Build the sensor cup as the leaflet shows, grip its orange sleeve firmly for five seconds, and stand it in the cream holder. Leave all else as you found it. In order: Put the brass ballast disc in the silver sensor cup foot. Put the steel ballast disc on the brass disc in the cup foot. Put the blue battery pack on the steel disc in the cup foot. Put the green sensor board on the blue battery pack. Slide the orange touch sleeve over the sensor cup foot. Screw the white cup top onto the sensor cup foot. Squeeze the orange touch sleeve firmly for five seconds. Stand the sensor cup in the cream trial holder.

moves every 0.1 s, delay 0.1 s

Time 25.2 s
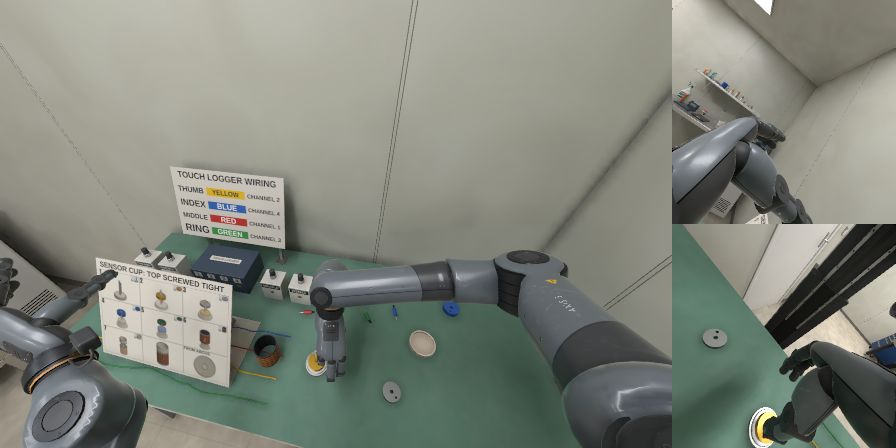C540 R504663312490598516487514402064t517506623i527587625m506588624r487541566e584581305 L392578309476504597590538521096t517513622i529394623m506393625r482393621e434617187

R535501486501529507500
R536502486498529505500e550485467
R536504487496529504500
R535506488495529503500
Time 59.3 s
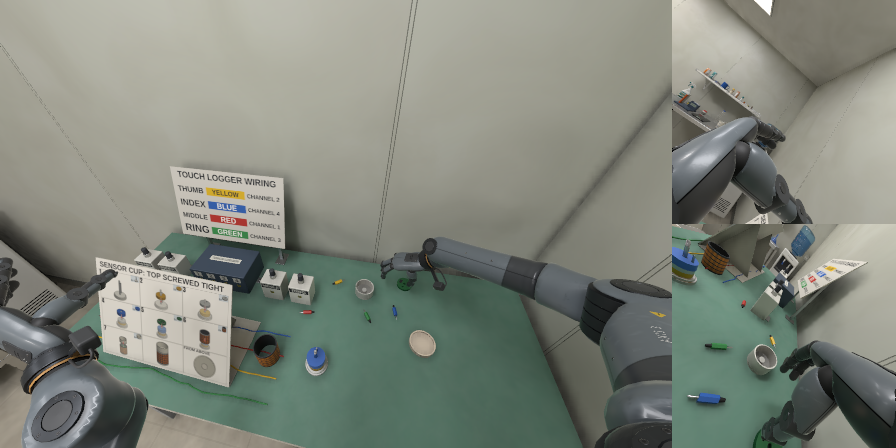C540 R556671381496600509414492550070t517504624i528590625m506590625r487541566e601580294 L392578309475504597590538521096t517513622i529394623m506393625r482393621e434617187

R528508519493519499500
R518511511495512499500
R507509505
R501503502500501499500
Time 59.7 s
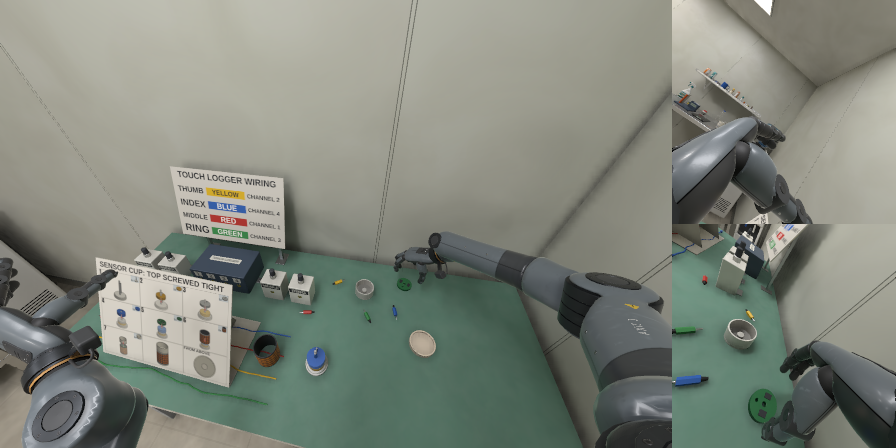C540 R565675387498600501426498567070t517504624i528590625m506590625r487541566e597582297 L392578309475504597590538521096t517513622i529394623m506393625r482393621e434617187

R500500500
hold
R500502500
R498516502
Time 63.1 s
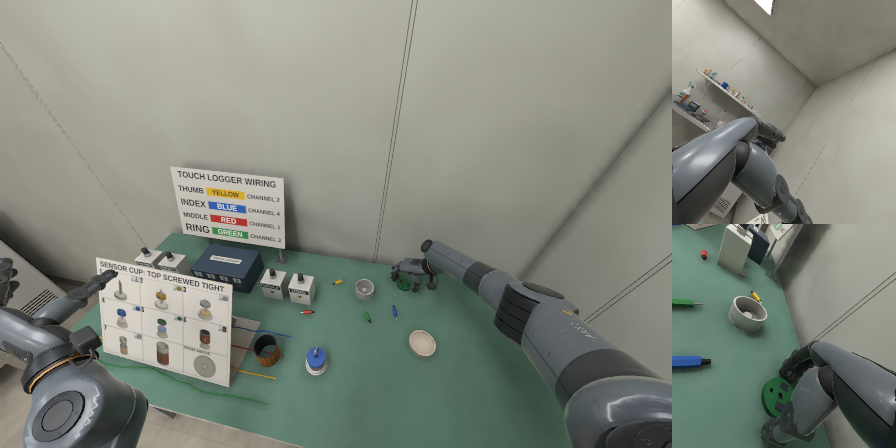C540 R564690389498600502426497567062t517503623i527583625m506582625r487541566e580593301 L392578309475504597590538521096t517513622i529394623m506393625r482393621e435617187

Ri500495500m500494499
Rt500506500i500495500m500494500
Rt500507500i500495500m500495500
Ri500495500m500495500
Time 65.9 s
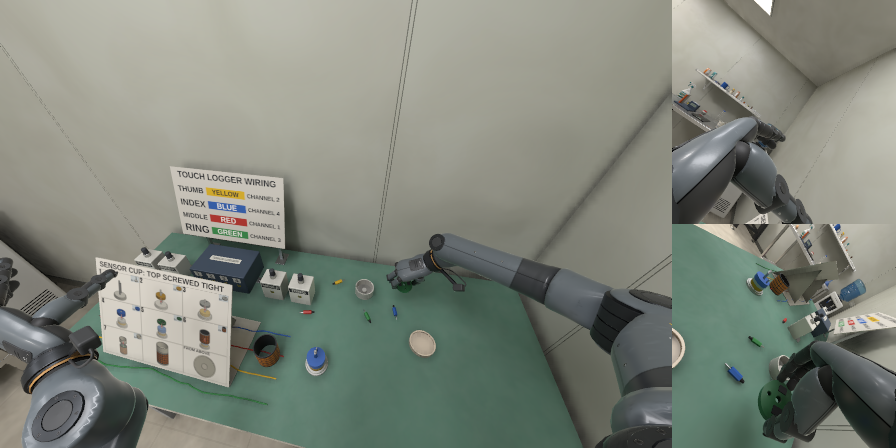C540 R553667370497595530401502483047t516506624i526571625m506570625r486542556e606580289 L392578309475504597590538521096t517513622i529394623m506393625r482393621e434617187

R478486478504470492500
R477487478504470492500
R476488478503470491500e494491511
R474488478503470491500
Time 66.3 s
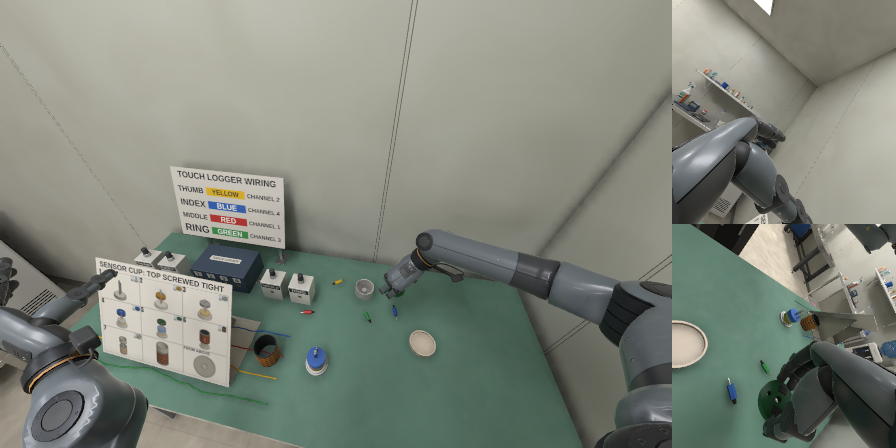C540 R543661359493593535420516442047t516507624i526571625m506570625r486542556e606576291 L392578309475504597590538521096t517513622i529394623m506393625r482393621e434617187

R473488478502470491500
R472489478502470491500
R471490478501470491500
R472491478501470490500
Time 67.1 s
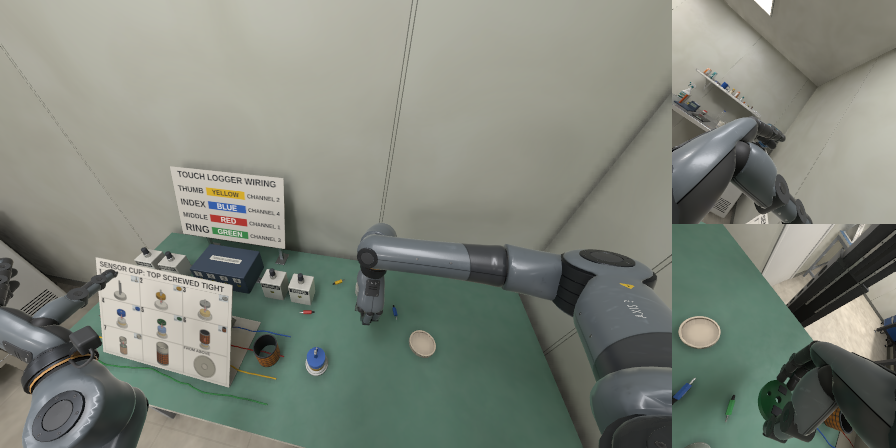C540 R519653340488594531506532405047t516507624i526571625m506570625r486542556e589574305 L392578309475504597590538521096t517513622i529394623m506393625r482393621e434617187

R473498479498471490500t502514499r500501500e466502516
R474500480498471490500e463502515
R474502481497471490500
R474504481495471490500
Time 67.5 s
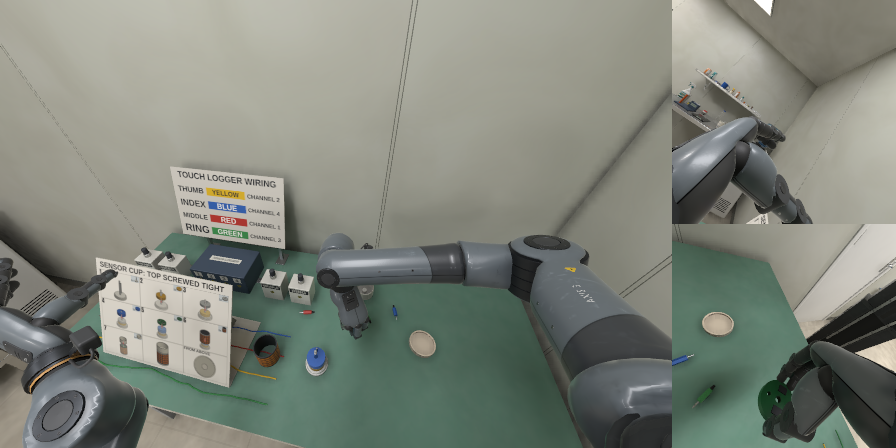C540 R507653330490597524551526418047t517507623i526571625m506570625r486543556e573575312 L392578309475504597590538521096t517513622i529394623m506393625r482393621e435617187

R475505482494471490500
R476507483493472491500e455497507
R476508483492471492500e453489506
R477507483492471493500e452485504
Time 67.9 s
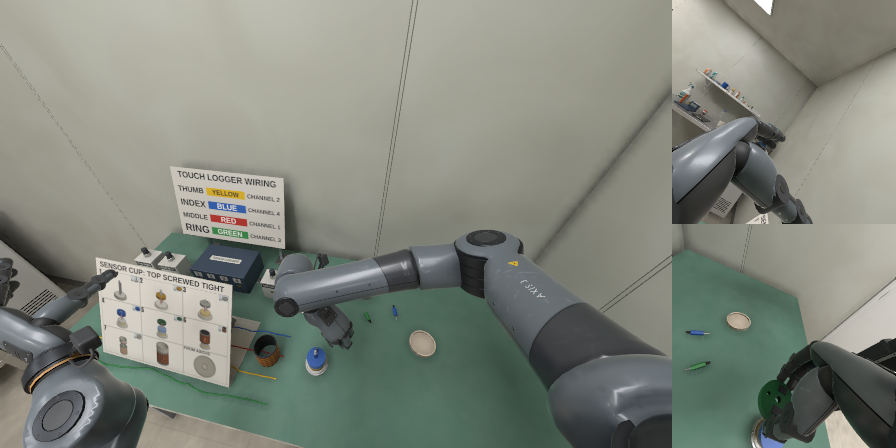C540 R495656321497600509588507453047t517507623i526571625m506570625r486543556e553574315 L392578309475504597590538521096t517513622i529394623m506393625r482393621e435617187

R479506485493475494500e459490500
R483505488494480496500
R491503493496489498500
R498501498
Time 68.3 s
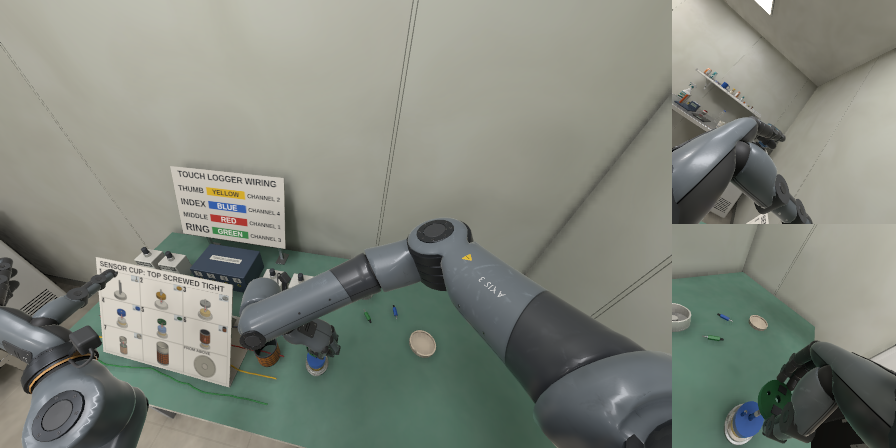C540 R489658315503600500598497480047t517507623i526571625m506570625r486543556e540572314 L392578309475504597590538521096t517513622i529394624m506393625r482393621e435617187

R501500500500500501500
R501500500
hold
hold
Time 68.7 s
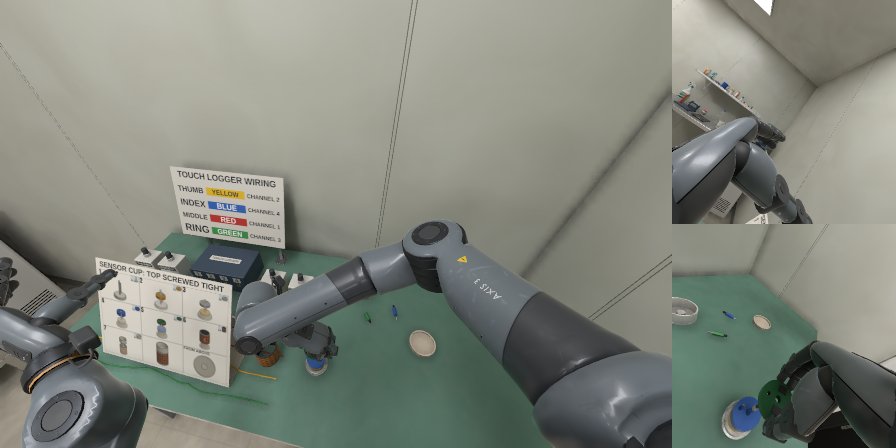C540 R489658315502600500598498481047t517507623i526571625m506570625r486543556e540572314 L392578309475504597590538521096t517513622i529394623m506393625r482393621e434617187

R500502501
R500505502500499500500
R500506502
R500505502500499500500
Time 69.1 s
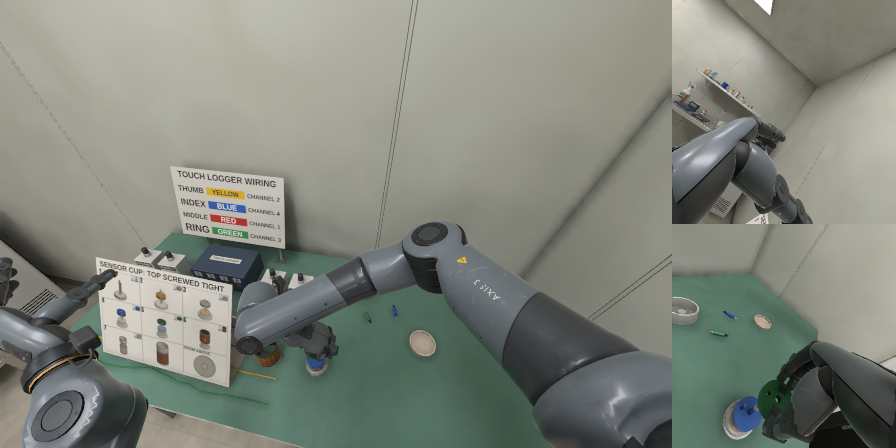C540 R489660316502600500598498482047t517507623i526571625m506570625r486543556e540573314 L392578309475504597590538521096t517513622i529394623m506393625r482393621e435617187

R500505501
R500505501500499500500t500514500m500495499
R500505502
R500505502
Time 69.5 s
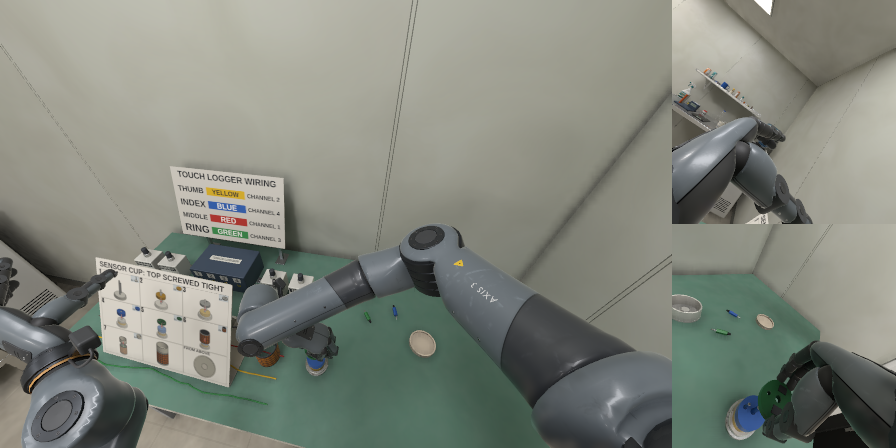C540 R489662317502600500598497483047t517507623i526571625m506570625r486543556e539574313 L392578309475504597590538521096t517513622i529394623m506393625r482393621e435617187

R500506501500499500500
R500506502
R500505502501499500500
R500505501
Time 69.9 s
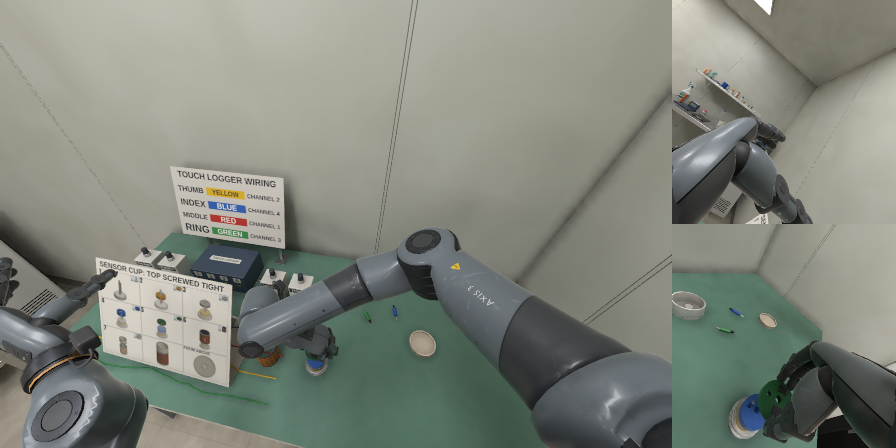C540 R488665317503600500599497484047t516507624i526571625m506570625r486543556e538575313 L392578309475504597590538521096t517513622i529394623m506393625r482393621e435617187

R500505501
R500505501
R500505500
R500505499
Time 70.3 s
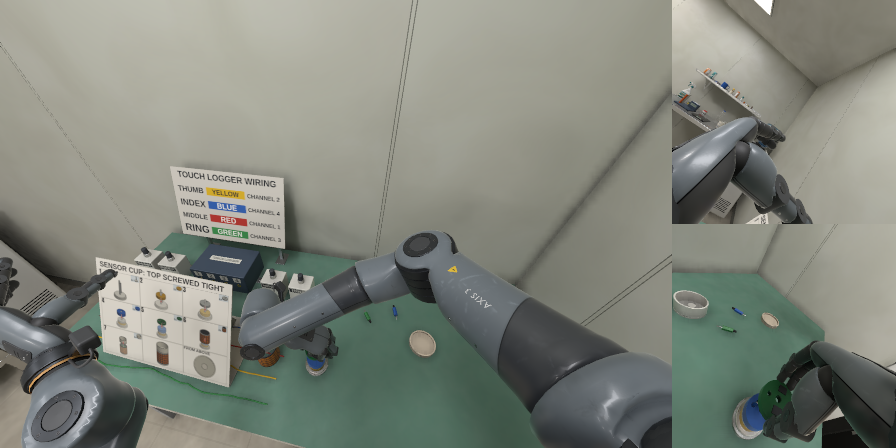C540 R488667318503600500599498484047t516507624i526571625m506570625r486543556e538576312 L392578309475504597590538521096t517513622i529394623m506393625r482393621e435617187

R500506500
R500506500
R500505500
R500505500
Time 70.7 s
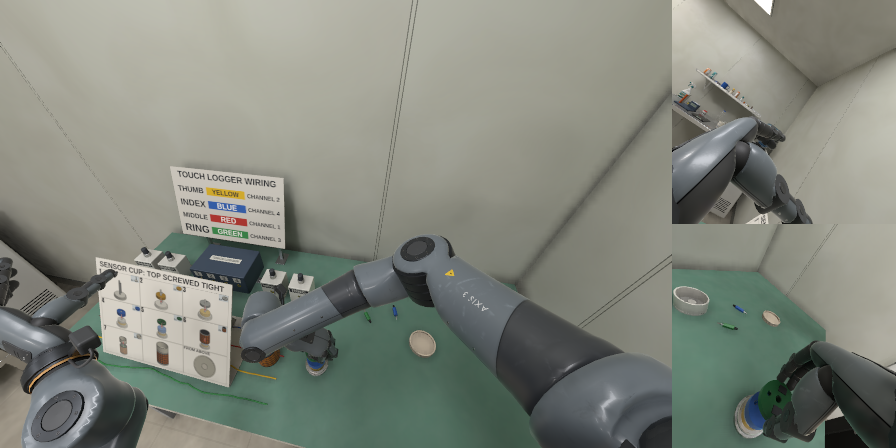C540 R488670318502600500599498484047t516507624i526571625m506570625r486543556e537578311 L392578309475504597590538521096t517513622i529394623m506393625r482393621e435617187

R501505500
R501505500t502514499
R500505500
R500506500
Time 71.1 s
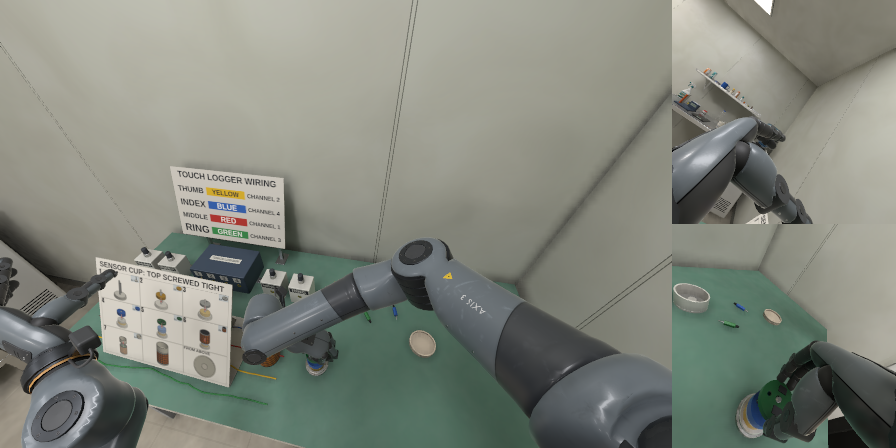C540 R488672318502600500599498484047t517507623i526571625m506570625r486543556e536579311 L392578309475504597590538521096t517513622i529394623m506393625r482393621e435617187

R500506500
R500505500
R500505500
R500505500
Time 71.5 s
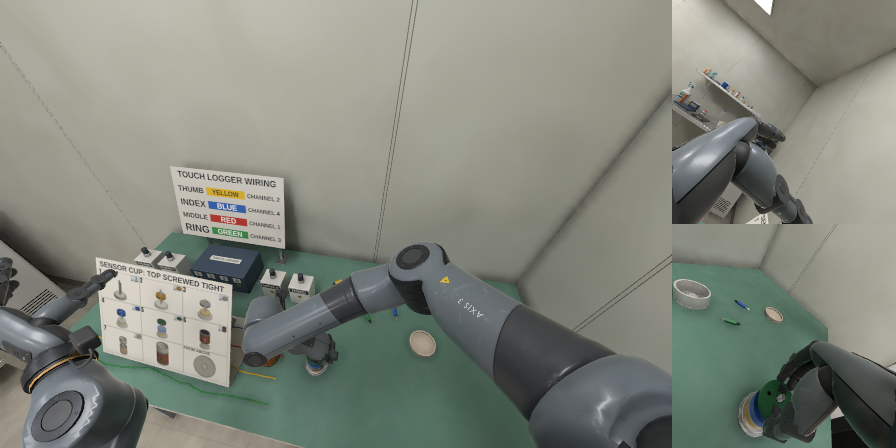C540 R488675318502600500599498484047t517507623i526571625m506570625r486543556e536581310 L392578309475504597590538521096t517513622i529394623m506393625r482393621e435617187

R500504500
hold
hold
R501503500
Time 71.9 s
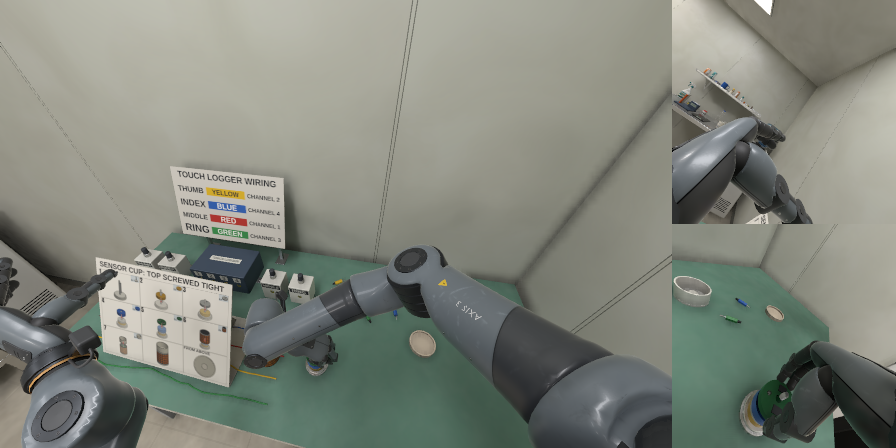C540 R488676318502600500599498484047t517507623i526571625m506570625r486543556e535581309 L392578309475504597590538521096t517513622i529394623m506393625r482393621e435617187

R501506500t501510500i500495499m500496499
R500505500t500503500i500498500m500499500
Rt500499500i500501500m500501500
Rt500499500i500501500m500501500
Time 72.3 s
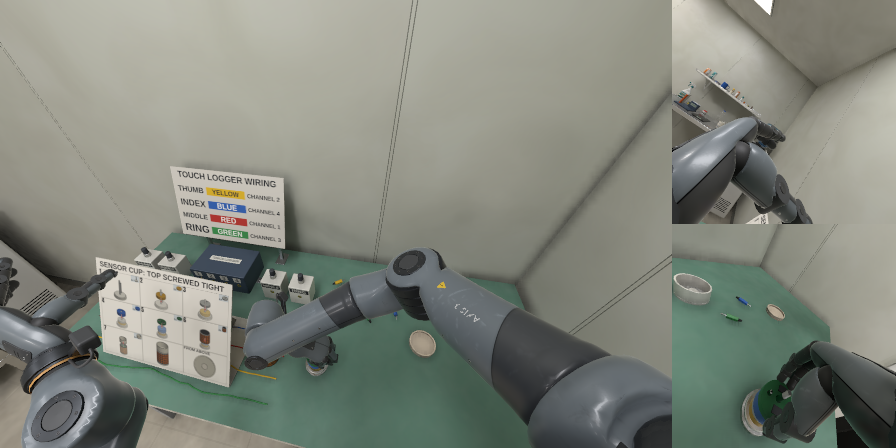C540 R488678318502600500599498484049t517506623i526572625m506570625r486543556e535583309 L392578309475504597590538521096t517513622i529394623m506393625r482393621e435617187

Rt500498500i500502500m500502500
Rt500498500i500503500m500503500
Rt500495500i501507500m500507500r500499502
Rt500492500i502516499m500517499r500499505
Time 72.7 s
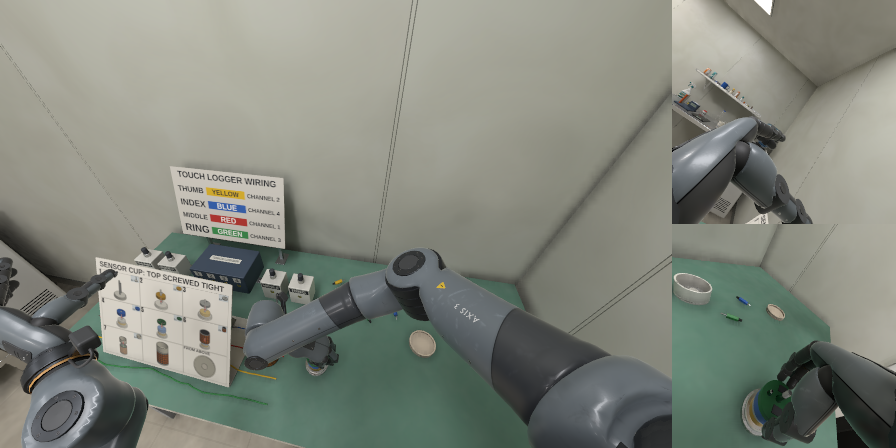C540 R488678318502600500599498484059t517502623i526578625m506576625r486543557e535582309 L392578309475504597590538521096t517513622i529394623m506393625r482393621e435617187

Rt500495500r500499505
Rt501500500i501509499r500499505
Rt500504500m500503500r500499505
Rt500505500r500499504
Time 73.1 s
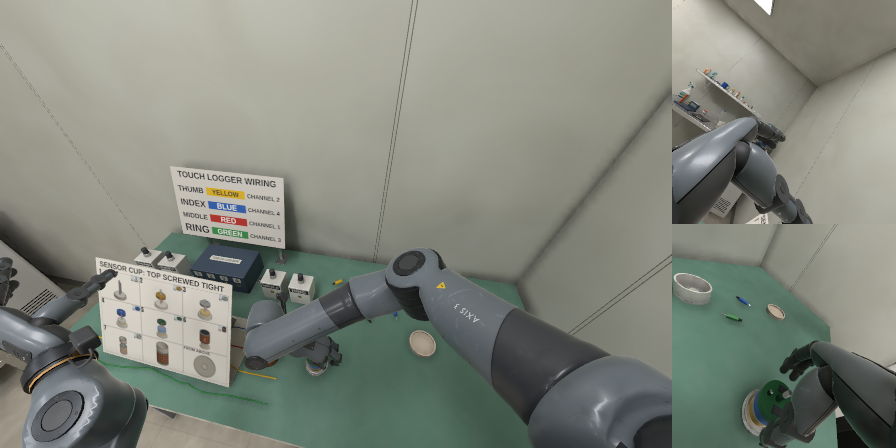C540 R488678318502600500599498484073t517500623i527589624m506589624r487541563e535582309 L392578309475504597590538521096t517513622i529394623m506393625r482393621e435617187

Rt500505500r500499503
hold
hold
R500486500
R500472500
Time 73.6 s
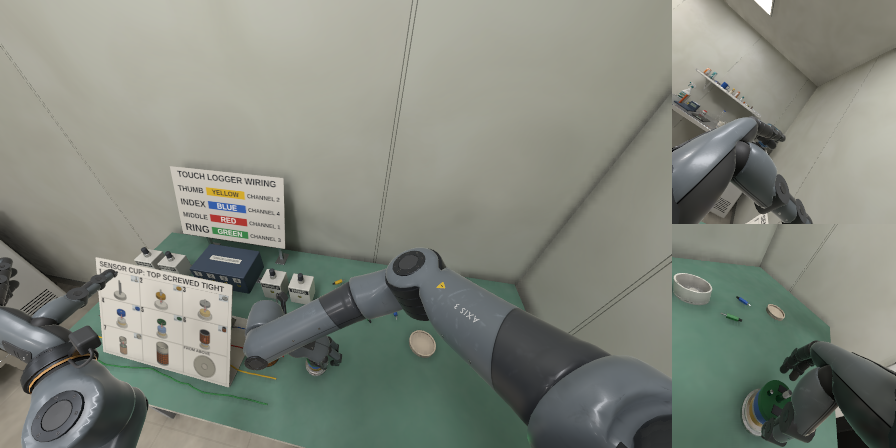C540 R488675318502600500599498484068t517504623i527589624m506589625r487540566e536581310 L392578309475504597590538521096t517513622i529394623m506393625r482393621e435617187

R500467500
R500470500e507482508
R500481500e504487505
Re501496501
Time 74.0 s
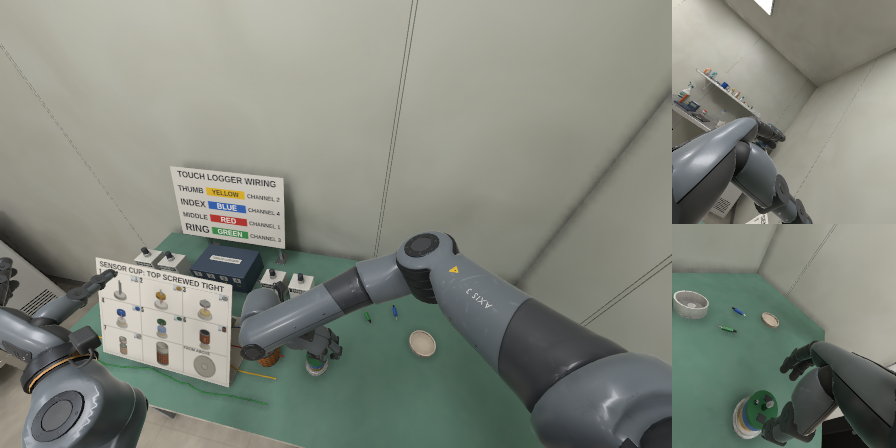C540 R488663318502600500599498484068t517504623i527589624m506589625r487540566e539574313 L392578309475504597590538521096t517513622i529394623m506393625r482393621e434617187

hold
hold
hold
Rt500498501i500502501m500495499
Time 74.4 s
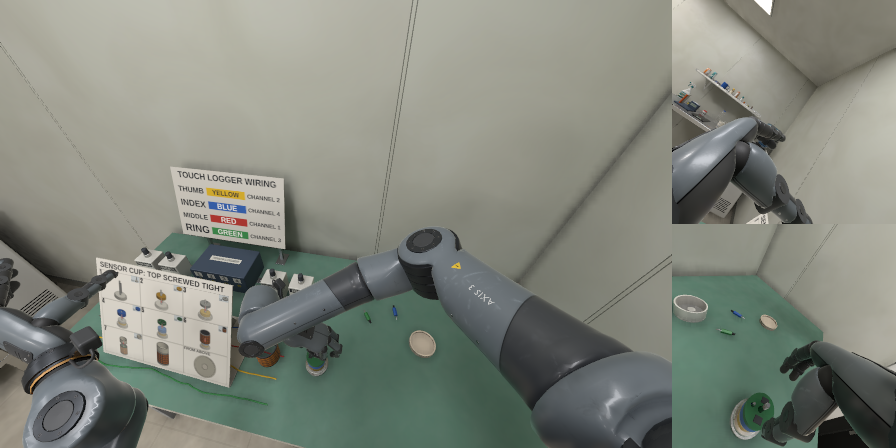C540 R488663318502600500599498484068t517504623i527589624m506589625r487540566e539575313 L392579309475504597590538521096t517513622i529394623m506393625r482393621e435617187

Rt500493500i501507501m500478491
Rt500487499i501511500m500459470
Rt500486498i501510499m500462456
Rt500489498i501509498m500478461
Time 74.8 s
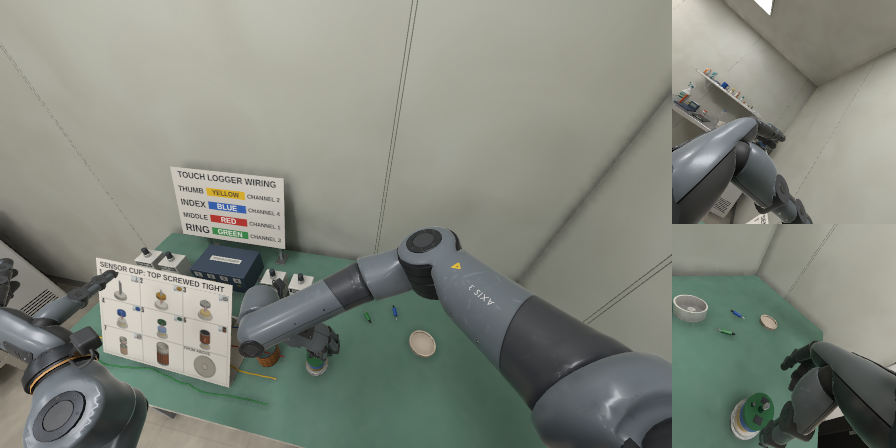C540 R488664318502600500599498484066t517491623i529601625m506546588r487540566e539575313 L392579309475504597590538521096t517513622i529394623m506393625r482393621e435617187

hold
hold
Ri500501500m500500498
hold
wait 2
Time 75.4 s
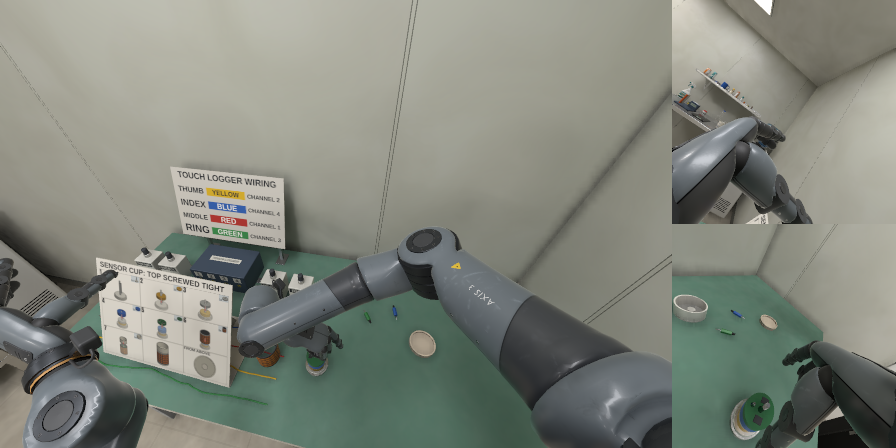C540 R488664318502600500599498484071t517487622i529605624m506544575r487540566e539575313 L392578309475504597590538521096t517513622i529394623m506393625r482393621e435617187

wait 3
R497496500502508504500t500505501i500497501
R493492500505516507500t500513502i499489502
R491490500507521510500t500518501i499484501
R490489499507525512500t500515501i499487500
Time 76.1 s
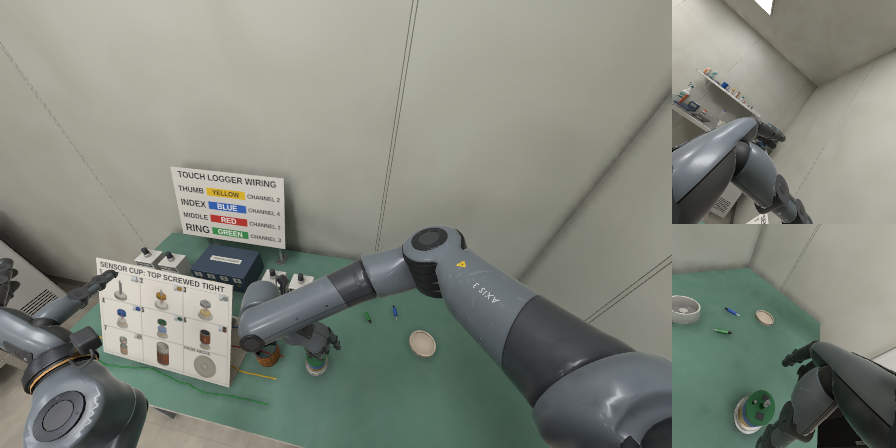C540 R486661318496600506595506469059t517495623i528598625m506544575r487540566e543574314 L392579309475504597590538521096t517513622i529394623m506393625r482393621e435617187

R489488499506527513500t500512500i499490499e519496504
R489489500504527513500t500513500i499489500
R490491501502527513500t500515500i499487500
R492494501500527513500t500512500i499487500
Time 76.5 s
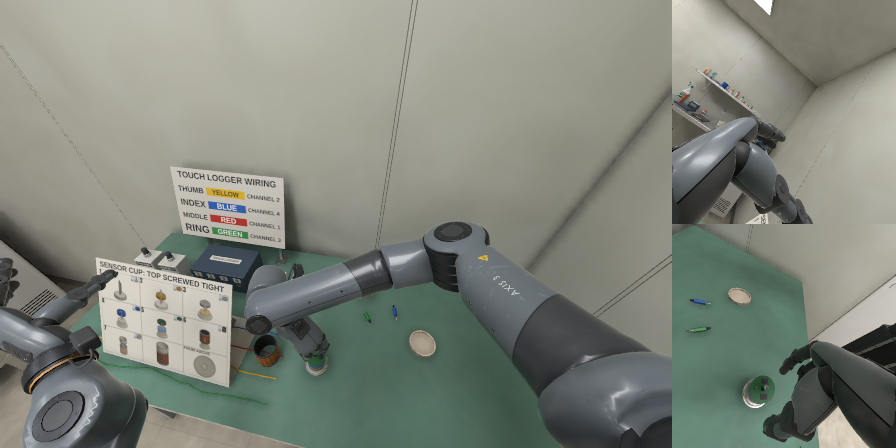C540 R481656318482596519571526435034t517513624i527583625m506544575r487540566e552573315 L392578309475504597590538521096t517513622i529394623m506393625r482393621e435617187

R494496502499527512500t500508500i499488500
R495498503497527512500t500506500i499488500
R495499503495528512500t500507500i500495500
R496500503494528511500t500502500i500496500
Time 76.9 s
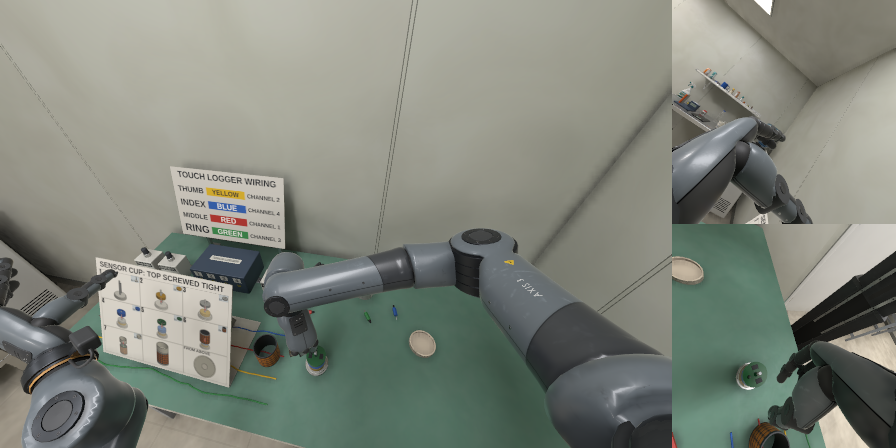C540 R477654320474593526533534412016t517523624i525567625m506544575r487540566e563577313 L392578309476504597590538521096t517513622i529394623m506393625r482393621e434617187

R497502503494527510500t500503500i500498500
R498503504493527510500t500501499i500496499
R499504504492528509500t500501500i500499500e521510490
R498505504491528509500t500502500i500498500e519509490
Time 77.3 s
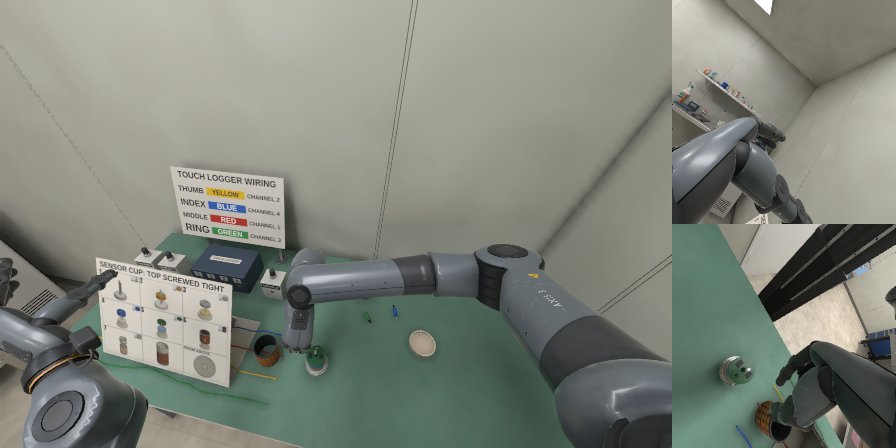C540 R476655321472592528487526404010t517527623i525564624m506544575r487540566e573583309 L392578309476504597590538521096t517513622i529394623m506393625r482393621e435617187

R496505505491527509500t500505499i499495499m500500498r500500499
R495505506490527508500t500501500i500499500m500500499r500500501
R492504507489527507500i500502500m500500501
R490504508488527505500m500500501r500500501
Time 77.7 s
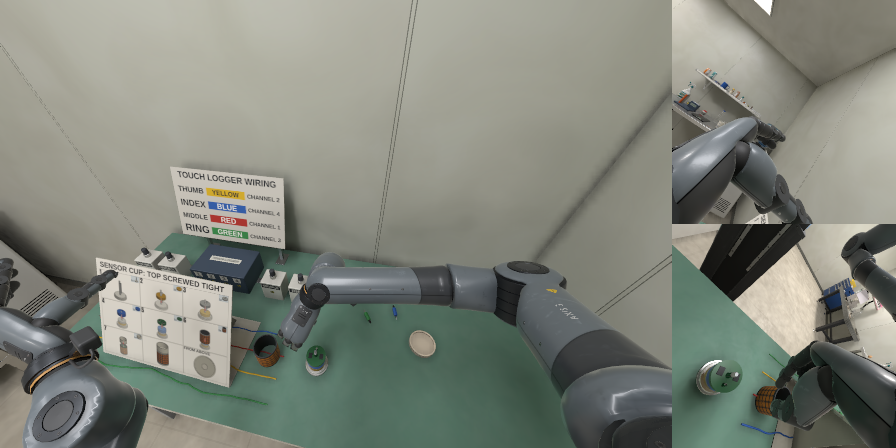C540 R474657324473593526446507416006t517530623i525561624m506544574r487540566e578588304 L392578309475504597590538521096t517513622i529394624m506393625r482393621e434617187

R487505508486526503500
R484505509484525502500
R478504511482524500500
R475505512481522497500
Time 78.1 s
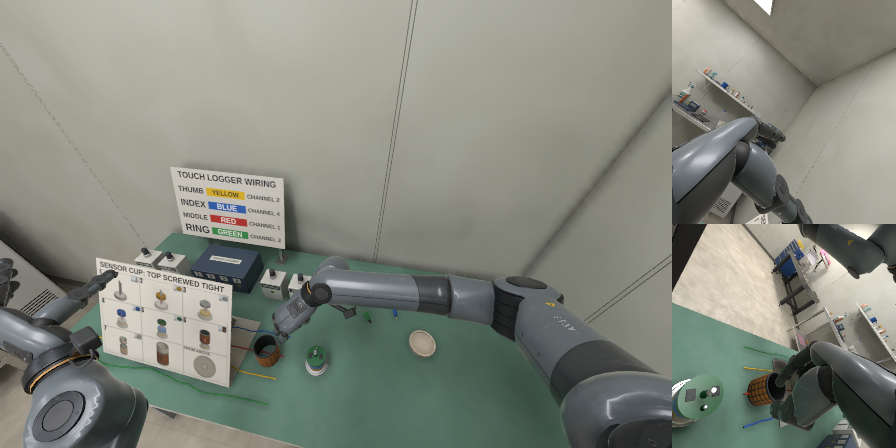C540 R468659327478597513418489445009t517528623i525564625m506544575r487540567e574593303 L392578309475504597590538521096t517513622i529394623m506393625r482393621e434617187

R474505513481521495500
R475505512483519494500e469500507
R481509509488514495500e474500505
R489512505492508497500e481503500
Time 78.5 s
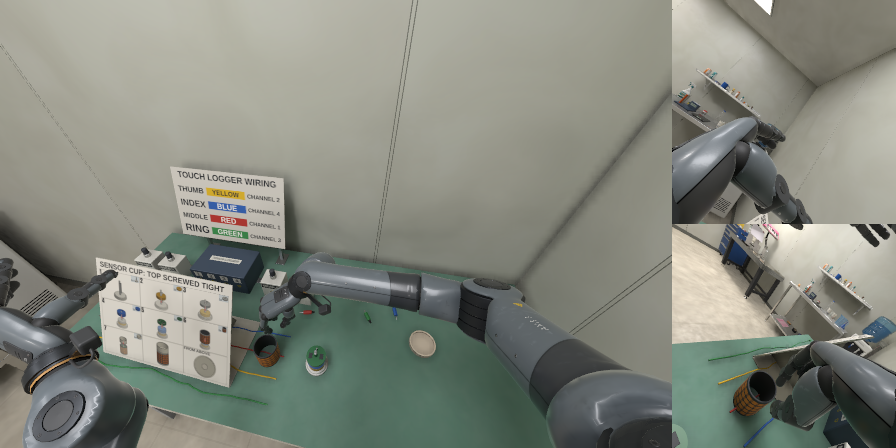C540 R457662332487599491404485476009t517528623i525564625m506544575r487540567e560594305 L392578309475504597590538521096t517513622i529394623m506393625r482393621e435617187

R496508502496504499500e491502499
R499502500e498500499
hold
hold
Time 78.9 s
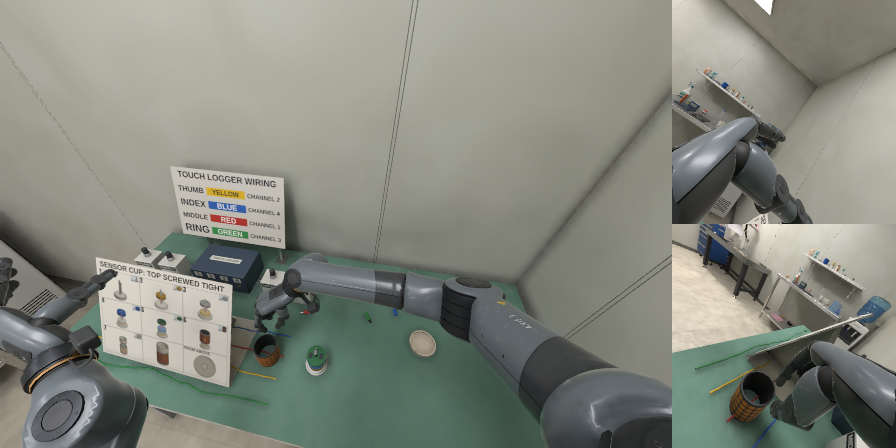C540 R455665333488598486403485482009t517528623i525564625m506544575r487540567e557595305 L392578309475504597590538521096t517513622i529394623m506393625r482393621e435617187

R499517496501500500500
R499533494502500500500
R500532495
R500522498
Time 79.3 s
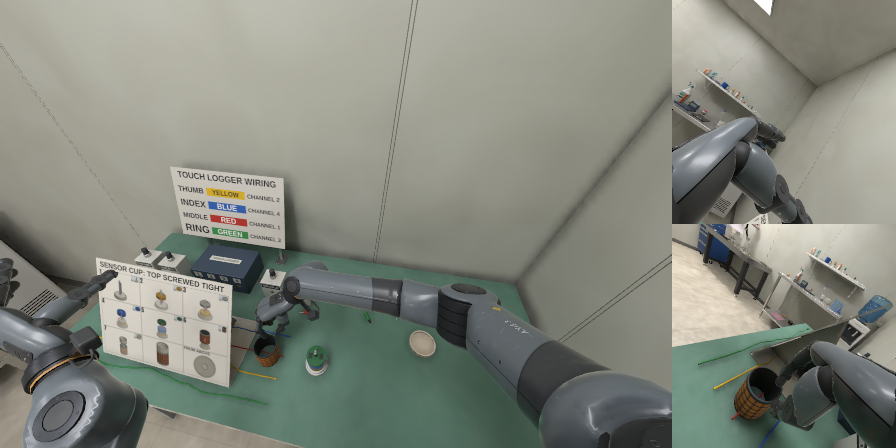C540 R454674331488598488403486482009t517528623i525564625m506544575r487540567e555599302 L392578309475504597590538521096t517513622i529394623m506393625r482393621e435617187

R500512500
hold
hold
Rt500503500i500498500
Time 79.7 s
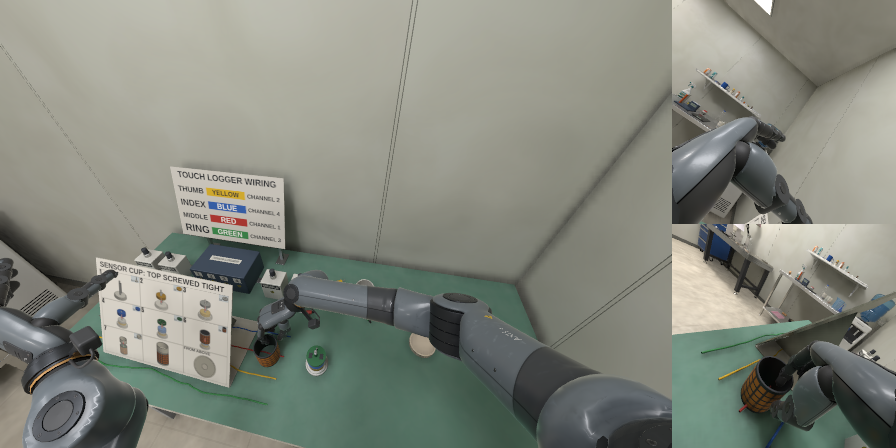C540 R454678331488599488403486482009t517529623i525564625m506544575r487540567e553600301 L392578309475504597590538521096t517513622i529394623m506393625r482393621e435617187

Rt500505500i500496500
hold
Rt500504500i500496500
Rt500504500i500496500
Rt500504500i500496500
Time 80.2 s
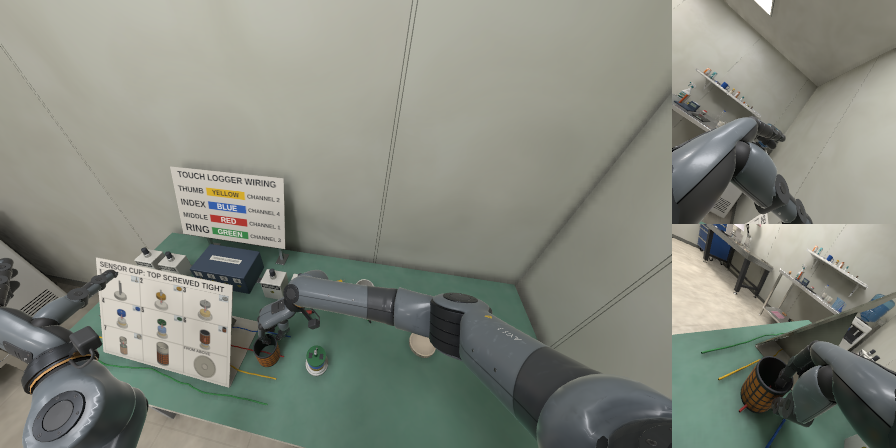C540 R454678331488599488403486482002t517533623i525560625m506544575r487540567e553600301 L392578309475504597590538521096t517513622i529394623m506393625r482393621e435617187

Rt500504500i500496500
Rt500504500i500496500
Rt500504500i500496500
Rt500505500i500495500
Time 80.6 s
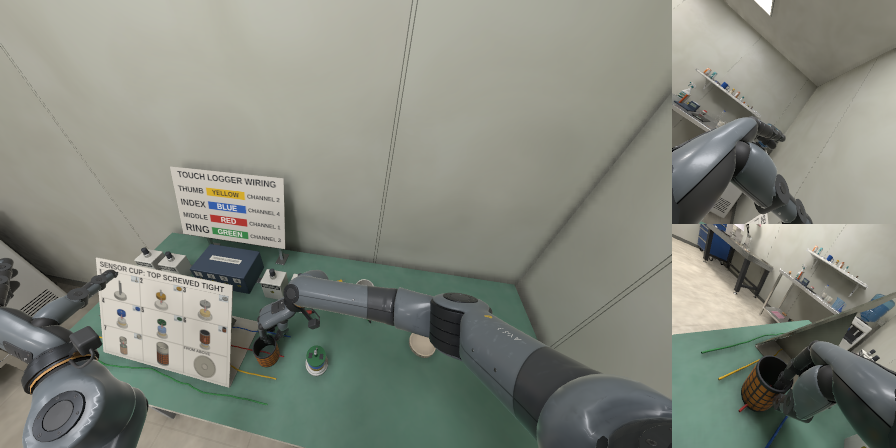C540 R454678331488599488403486482000t517538624i524555625m506544575r487540567e553600301 L392578309475504597590538521096t517513622i529394623m506393625r482393621e435617187

Rt500501500i500498500
Rt501505498i500496498m500500498r500500498
Rm500500497r500500497
Rt501508498i500493498m500500497
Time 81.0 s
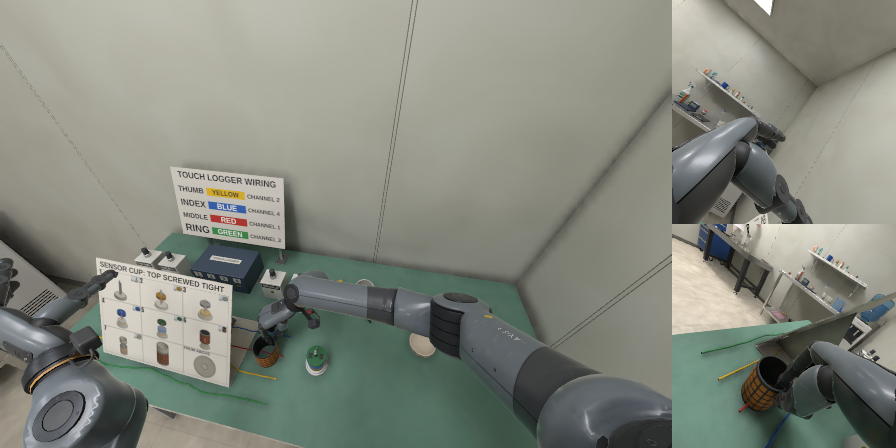C540 R454678331488599488403486482000t517539624i524553625m506544574r487540566e553600301 L392578309475504597590538521096t517513622i529394623m506393625r482393621e435617187

Rt501505499i500495499m500500497r500500497
R500498500m500500497r500500497
R500487500m500500497
R502475500r500501498
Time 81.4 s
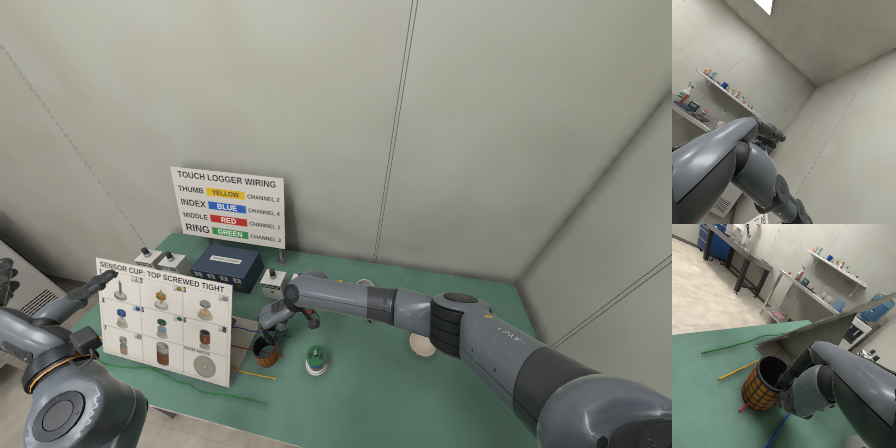C540 R454677331488599488403486482000t516540624i524553625m506544570r487540562e554600301 L392578309475504597590538521096t517513622i529394623m506393625r482393621e435617187

R513468498501501501500
R525465495e542486506
R534467494501501502500e547485502
R539470494502501502500i499494498e549486495
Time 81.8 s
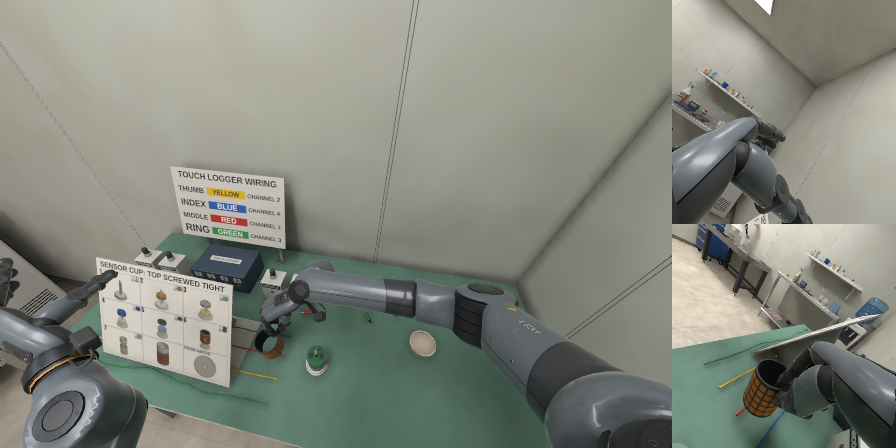C540 R464661329486599491403484483000t516540624i524553625m506544569r487541561e571594303 L392578309476504597590538521096t517513622i529394623m506393625r482393621e435617187

R541473496501501502500t501506498m500500499e546485491
R541476498t501507498i499493497m500500498r500500499e541484490
R542481496498499499500t501508498i499492497r500501498e535484490
R540489492496498497500t502508497i499491496m500500497r500501497e529486490
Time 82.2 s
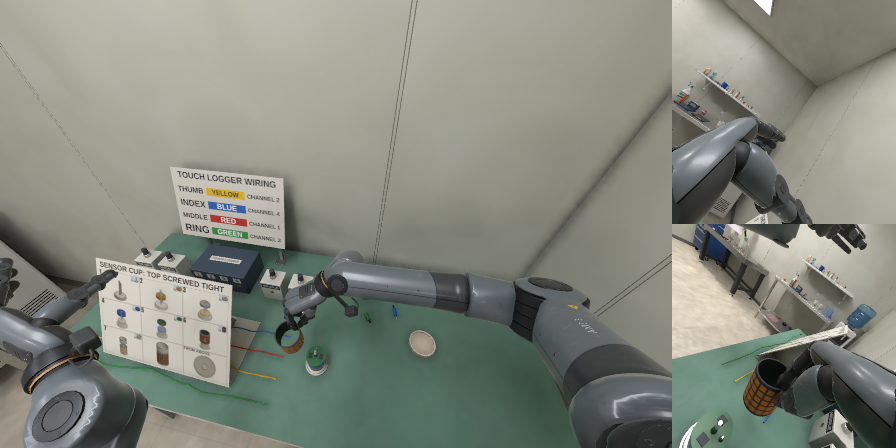C540 R482651328485598492403483483000t516540624i524553625m506544567r487542560e590587299 L392578309476504597590538521096t517513622i529394623m506393625r482393621e435617187

R531498493496498497500
R519504495497498498500m500501498
R509504497t502507498i499493497r500500499
Rt502504499i499496498r500500501
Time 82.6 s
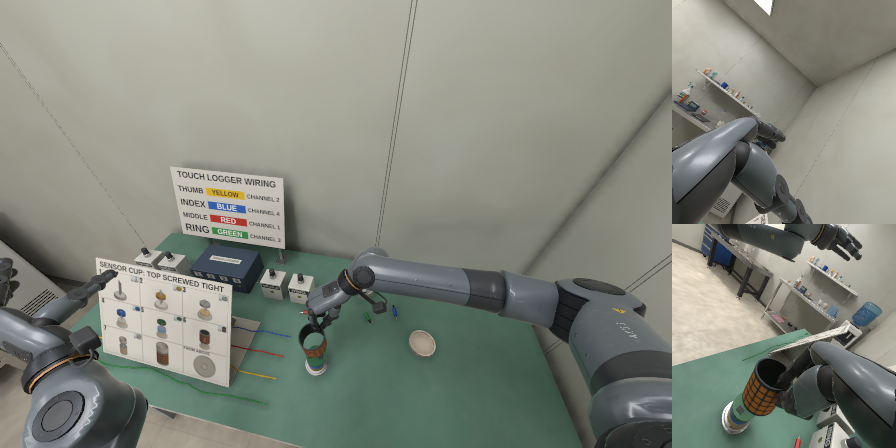C540 R492651325488598488403486481000t516540623i524552625m506545564r487542558e595585296 L392578309475504597590538521096t517513622i529394623m506393625r482393621e434617187

Rm500500502
R500500500m500499503r500499502
R501502500499500500500m500499503r500499502
R501509500494500503500
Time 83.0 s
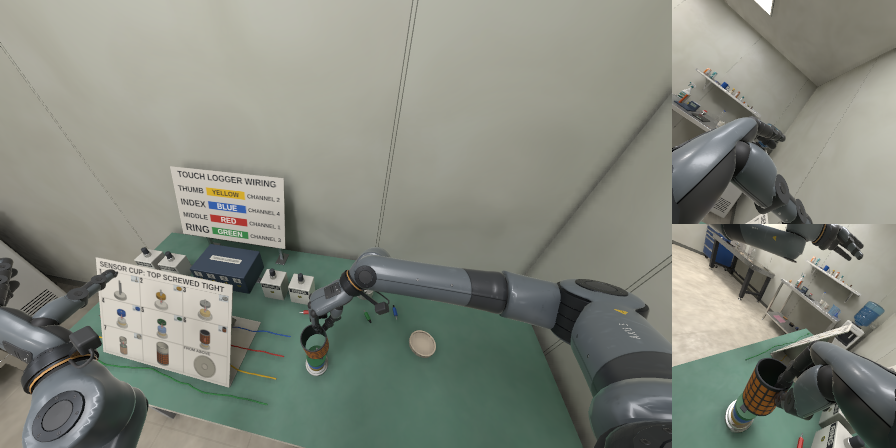C540 R492652325488598487403486482000t516540623i524553625m506544567r487542559e595585296 L392578309475504597590538521096t517513622i529394623m506393625r482393621e435617187

R501515500490500505500
R500518500493500504500
R500517500497500502500
R501510500
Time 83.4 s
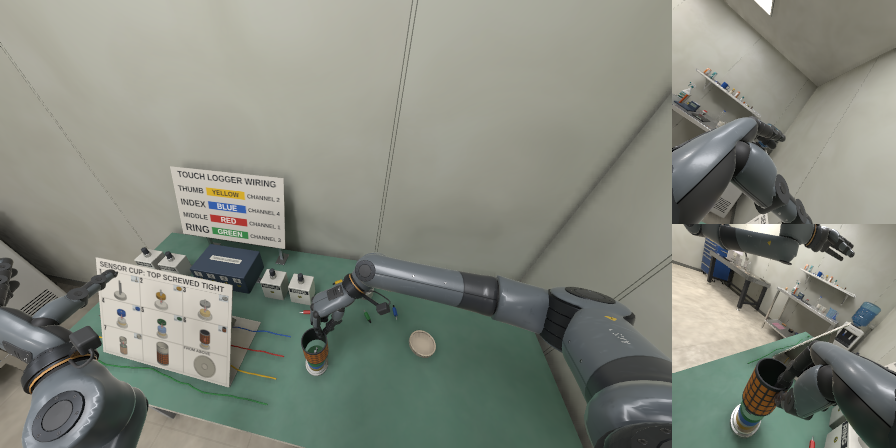C540 R492658325483596478404479483000t516540623i524553625m506544568r487541560e592590295 L392578309475504597590538521096t517513622i529394623m506393625r482393621e435617187

hold
hold
hold
R500508500500500501500
